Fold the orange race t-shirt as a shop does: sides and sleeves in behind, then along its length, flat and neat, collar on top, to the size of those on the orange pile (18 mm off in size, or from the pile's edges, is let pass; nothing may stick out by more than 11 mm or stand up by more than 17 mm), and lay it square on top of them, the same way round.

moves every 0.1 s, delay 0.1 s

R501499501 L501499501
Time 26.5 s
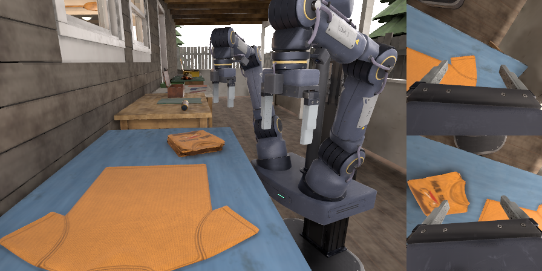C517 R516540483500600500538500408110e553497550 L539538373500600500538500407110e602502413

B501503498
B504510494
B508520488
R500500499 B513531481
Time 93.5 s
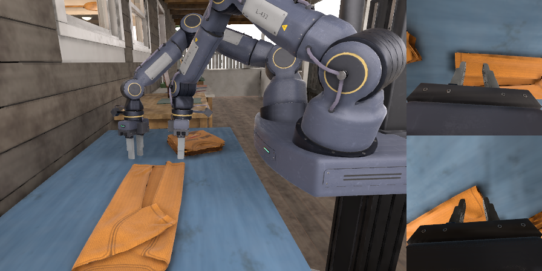C517 R437582456499600490531510594036e491474493 L478580451494599490503490401035e517463417

R500506499499484502500 L499509511500500500500
R501506499499484501500 L499509510499500500500
R502506498500485501500 L499509508
R501506499500487501500 L498508507
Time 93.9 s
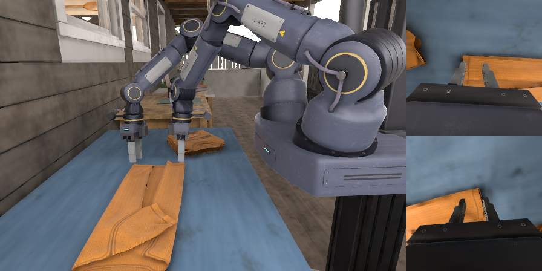C517 R437584456500599489510511599036e491478495 L477584455494599489503489401035e516468420

R501505499500488501500 L499507505500500499500
R501505499499489500500 L499507504
R502503499500493500500 L499504502
hold
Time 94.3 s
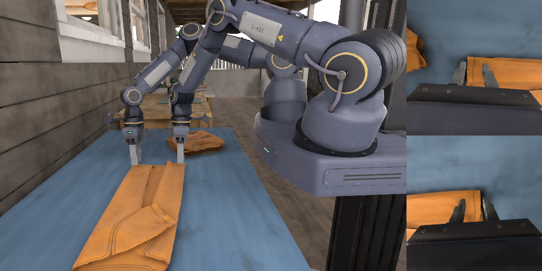C517 R438586456501599489497512599036e490481496 L476586457496599489503489401035e515472422

L501499499
hold
hold
R500500500 L501501499
R500502500 L501503499
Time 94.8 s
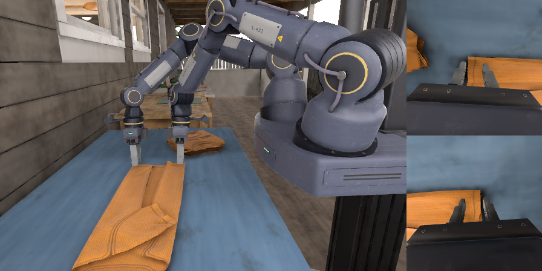C517 R438586456501599489497511599036e490481496 L477586457495599489503489401035e515472422

R501505499 L500505499500499499500
R501507499 L500506499
R501508499 L500507498500500499500
R500507500 L501507499500500499500
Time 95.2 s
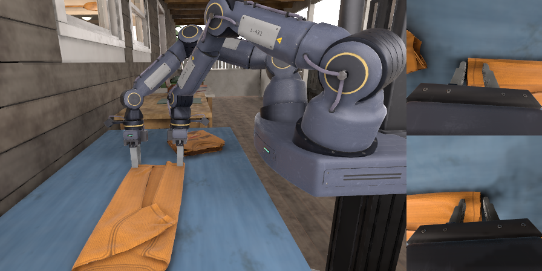C517 R438589456501599489497511599036e489483495 L476589457497599488503489401035e514474422

R500505500 L501506499500500499500
R501503499 L501504499500500499500
R501502499
hold
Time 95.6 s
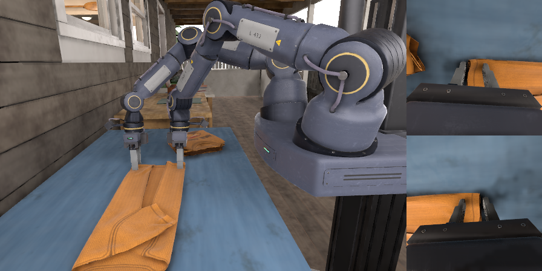C517 R437591456501599489497511599036e489484495 L476591457498599489503489401035e513476422

hold
R501501498499500500496 L501501498499500500497
R501501497498500500492 L501501497499500500494
R501501496497500500500 L501501496498500500500
R501501495497500500487 L500501495498500500494
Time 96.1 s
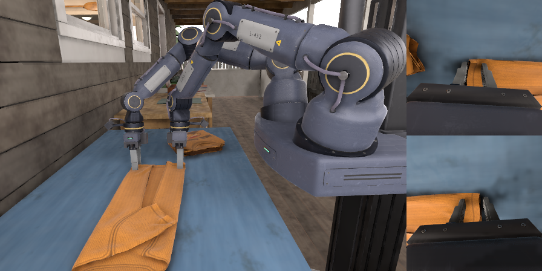C517 R437591456500599487498513599031e489484496 L476591456498599487503487401023e513476422

R502501494 L501501495497500500500
R502501494497499500495 L501501495497500500496
R502500495497499500500 L501501495497500500500
R501500496496500500496 L501501495497500500496
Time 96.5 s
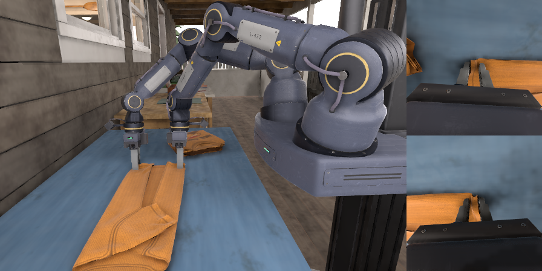C517 R437591454501599484497516599019e489485497 L476591456499599484503484401019e514477423

L501501495497500500500
R501500497497500500495 L501500495497500500495
R501500496 L501500495
R501500497499500500497 L501500496499500500497
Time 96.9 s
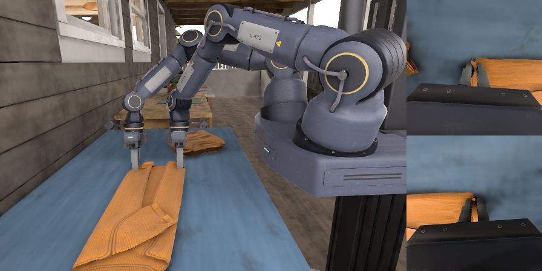C517 R437591453501598480497520598011e490486499 L476591454499598481503481402011e514478424

R501500496 L501500496
R501499497 L501500497500500500503
hold
hold
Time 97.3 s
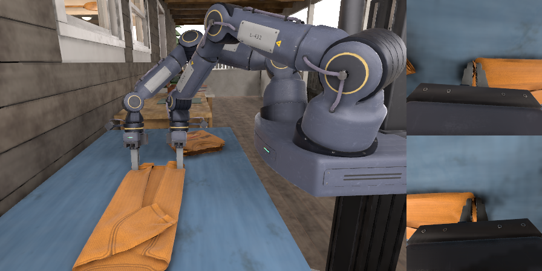C517 R437591452501598480497520598008e490486498 L476591453499598480503480402008e514478423

L501500499500500500495
R501500499
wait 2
L501500499
hold
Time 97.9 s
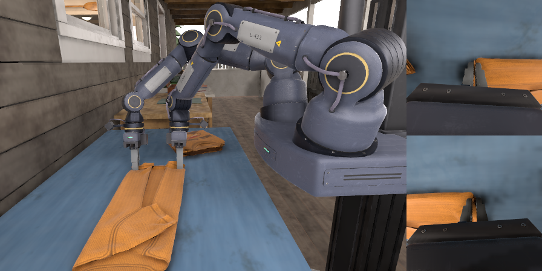C517 R438591452501598480497520598008e490486498 L476591453499598480503480402004e514478423

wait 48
R501496497501500500500 L501496497
R501493496 L501493496501500501500
R501490495502500500500 L501491495502500501500
R501489494 L502490495
R501486489 L502486489501500500500
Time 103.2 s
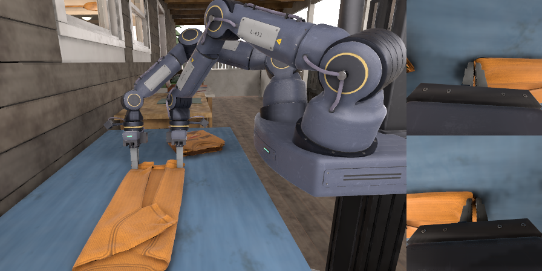C517 R438588451501598482497518598008e490483496 L476588452498598482503482402004e514473422

R502483484501500501500 L501482484502500500500
R502480479502500501500 L501480480
R502481479 L502481480502500500500
R501481480502500500500 L502481480502500501500
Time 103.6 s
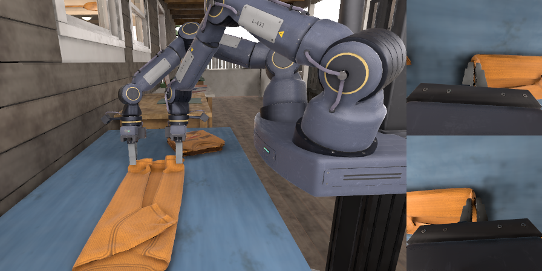C517 R438581444500599483497517599008e489478492 L477581446498599484503484401004e515464416

R502481481 L501481480502500501500
R502481480502500501500 L502481480
R502481480 L502481480502500500500
R502480480502500500500 L502481480502500500500
